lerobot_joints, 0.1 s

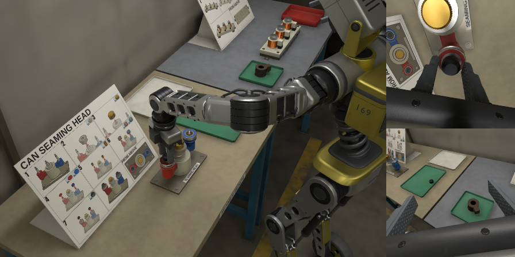R joints 4 59 34 124 -65 75 -31, 373 -266 323, 50 80 -34, 86 -50 9, 110. L joints 30 114 -48 102 -72 70 -101, 278 550 131, 0 0 -100, -100 8 0, 36. Torso joints 435. Base. Camera -478 1060 1004, 59 -48 -65, -64 -77 -1
{"right_j1.pos": 4.2, "right_j2.pos": 58.8, "right_j3.pos": 34.0, "right_j4.pos": 124.0, "right_j5.pos": -64.7, "right_j6.pos": 75.3, "right_j7.pos": -30.9, "right_grip.pos": 100, "left_j1.pos": 29.5, "left_j2.pos": 114.3, "left_j3.pos": -48.3, "left_j4.pos": 102.2, "left_j5.pos": -71.9, "left_j6.pos": 70.3, "left_j7.pos": -101.0, "left_grip.pos": 33, "t1.pos": 435.3, "forward.pos": 0.0, "left.pos": 0.0, "turn_left.pos": 0.0}

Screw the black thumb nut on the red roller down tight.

{"right_j1.pos": 4.1, "right_j2.pos": 58.6, "right_j3.pos": 34.0, "right_j4.pos": 124.0, "right_j5.pos": -64.8, "right_j6.pos": 75.3, "right_j7.pos": -31.0, "right_grip.pos": 100, "left_j1.pos": 28.1, "left_j2.pos": 114.6, "left_j3.pos": -47.7, "left_j4.pos": 102.2, "left_j5.pos": -71.5, "left_j6.pos": 69.5, "left_j7.pos": -73.7, "left_grip.pos": 33, "t1.pos": 436.3, "forward.pos": -0.1, "left.pos": 0.0, "turn_left.pos": 0.0}
